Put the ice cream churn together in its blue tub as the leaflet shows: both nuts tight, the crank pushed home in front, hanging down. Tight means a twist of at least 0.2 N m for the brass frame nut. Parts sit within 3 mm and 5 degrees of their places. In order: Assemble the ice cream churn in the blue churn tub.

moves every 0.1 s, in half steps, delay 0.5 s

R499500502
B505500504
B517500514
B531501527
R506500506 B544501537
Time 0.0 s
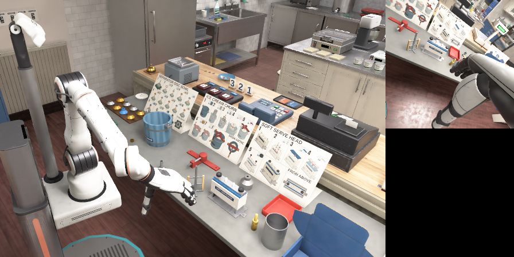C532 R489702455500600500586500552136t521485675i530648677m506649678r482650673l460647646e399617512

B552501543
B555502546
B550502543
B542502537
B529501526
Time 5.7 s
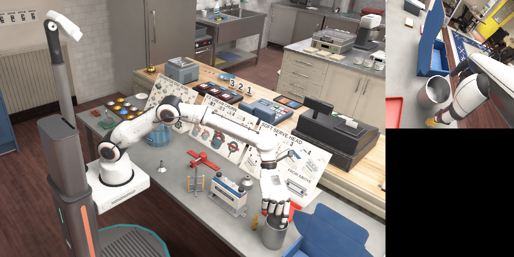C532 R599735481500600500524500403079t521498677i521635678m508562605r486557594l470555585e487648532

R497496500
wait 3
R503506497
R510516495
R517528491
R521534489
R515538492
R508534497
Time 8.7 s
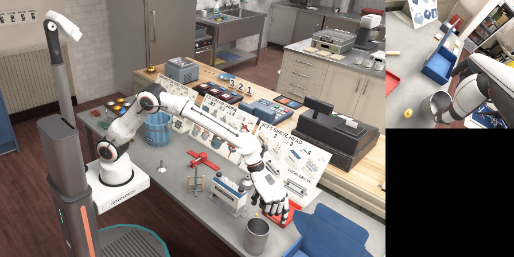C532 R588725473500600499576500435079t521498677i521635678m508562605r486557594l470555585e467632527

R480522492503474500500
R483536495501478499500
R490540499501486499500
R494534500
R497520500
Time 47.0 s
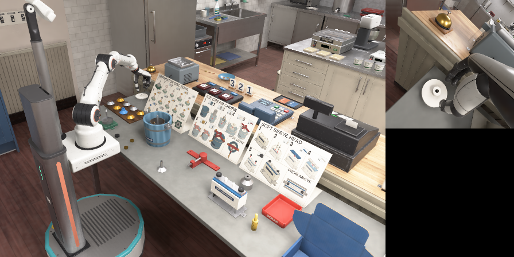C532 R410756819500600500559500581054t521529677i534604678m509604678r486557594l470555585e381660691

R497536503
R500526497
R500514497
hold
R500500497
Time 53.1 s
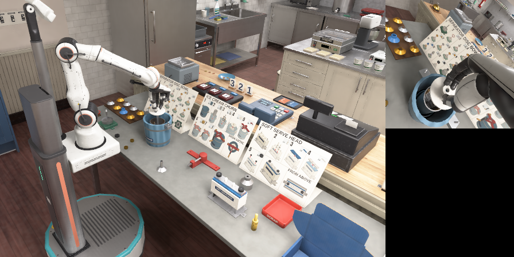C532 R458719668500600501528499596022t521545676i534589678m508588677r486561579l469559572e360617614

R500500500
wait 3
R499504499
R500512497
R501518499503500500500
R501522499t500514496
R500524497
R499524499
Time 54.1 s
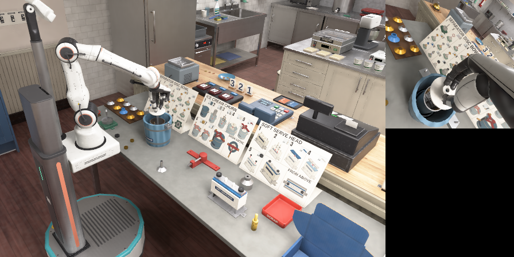C532 R458720668500600500528500596022t521545676i534589678m508588677r486561579l469559572e360617614

R500530500
R500538500
R499540499
R499532499
R499524499
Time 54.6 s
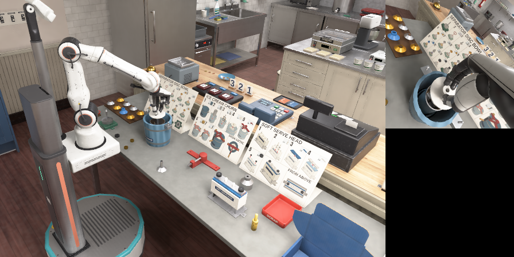C532 R458726668500600501528499596022t520545676i534589678m508588677r486561579l469559572e363617615

R499518499
R500512500
R500506500
hold
hold
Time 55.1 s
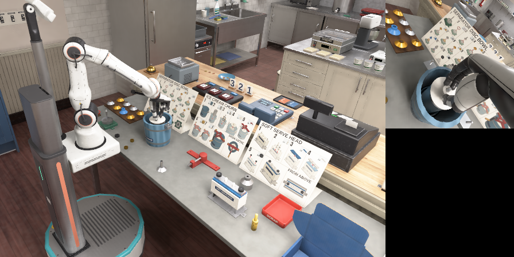C532 R458736668500600501528499596022t520546676i534589678m508588677r486561579l469559572e369616616

Rt501507499i499495499m500497499
Rt501500500i500499500m500499500
Rt500499500i500501500m500501500
Rt500499500i500502500m500502500
Rt500498500i500502500m500503500
Rt500497500i500503500m500503500
Rt500490500i500507500m500508500r500498505l501498504
Rt501488501
R499502499t501487501r500496506l501497508
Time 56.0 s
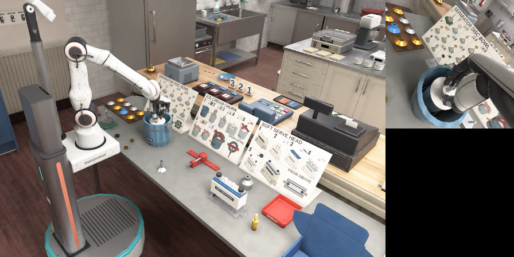C532 R458737668500600501528499596025t520544676i534591678m508590677r486561579l469559572e370616616

Rt502490501i500502500m500502501r500499507l500499505
Rr500499506
Rr500501505l501500502
Rr500500503l501500502
Rt501502500i500498499m500499499r500500503l501499503
Rt501509499i499496499m500496498r500500499l501500500
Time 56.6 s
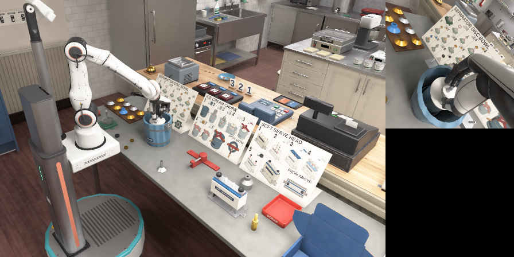C532 R458737668500600501528499596044t521533676i534598678m508598677r486557587l469556580e370616616

R499492499t501516498i499493499m500493498r500500496l501501496
R500472500t502518497i499493499m500493498l501501496
R503448497t501509498i500497499m500497499l501500499
R508430494t500493501i501507501m500507501r500500502l500499502
R526436480500498500500t499478503i501516502m501516503r500500503l500499503
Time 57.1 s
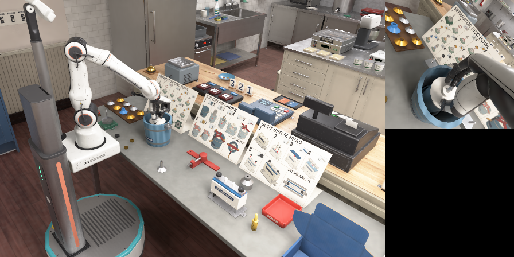C532 R458737668500600501528499596043t521533676i533597677m508597677r486557593l470556583e370616616

R554458462499496501500t499476503i501517502m501517502l500499503
R577482446500496503500r499500503l500500503
R591502437500494503500i500504500m500504500
R598514432499494501500
R596522434497494500500
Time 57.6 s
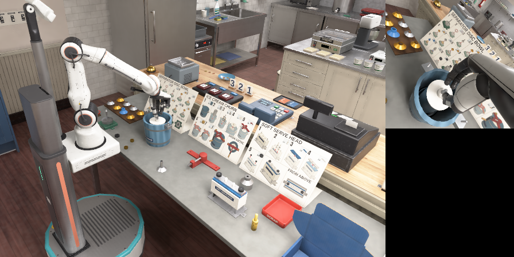C532 R461723666502600502527498596040t522539675i534599678m509600677r486557591l470556581e364616615

R593528434499494499500
R592532432499494499500
R592534432499496499500
R592538435497496497500
R589542435497494497500
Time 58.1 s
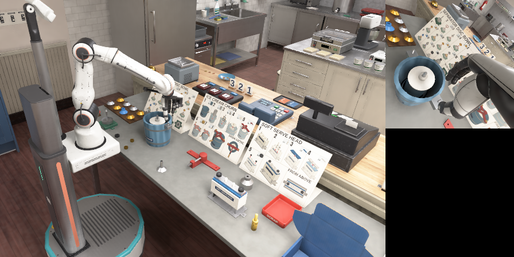C532 R485723650500600502522498598066t522523677i534610678m509610678r486557594l470556584e389619615

R588546437499494499500
R587552438499494499500
R581558441497494497500
R567564450
R551566465498498496500
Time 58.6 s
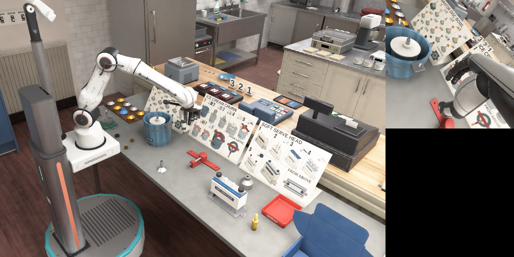C532 R508732634499600501517499599066t522523677i534610678m509610678r486557594l470556584e416630609

R530558479498496496500
R511542491
R501524499
hold
hold
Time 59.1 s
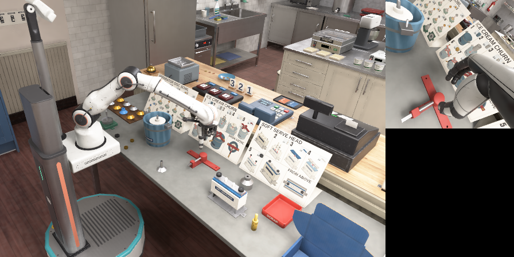C532 R530748618498600501512499599066t522523677i534610678m509610678r486557594l470556584e438651602

hold
hold
hold
R496496502
hold
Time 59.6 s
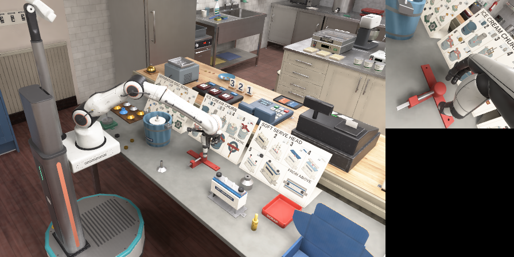C532 R533756616500600500510500599066t522523677i534610678m509610678r486557594l470556584e440655601

hold
hold
R496504504
R491512510
R488522516
R487528518
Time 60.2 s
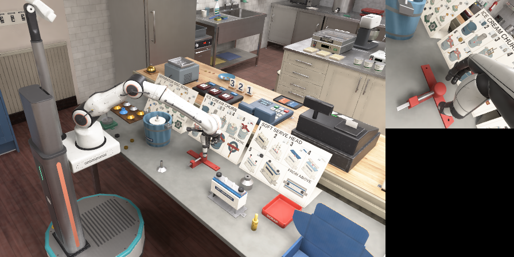C532 R533756616500600500510500599066t522523677i534610678m509610678r486557594l470556584e440654601

R489532512
R493532507
R494528503
R496526502
R497518500
R497508500
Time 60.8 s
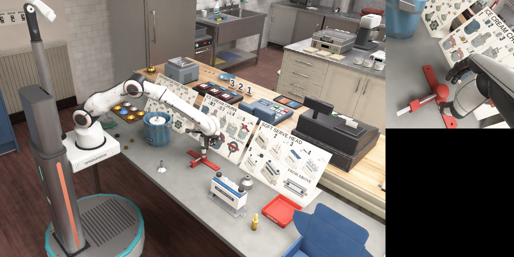C532 R531763620500600500510500599066t522523677i534610678m509610678r486557594l470556584e441655602

R497502500
hold
hold
hold
Rt500508500i500494500m500495500
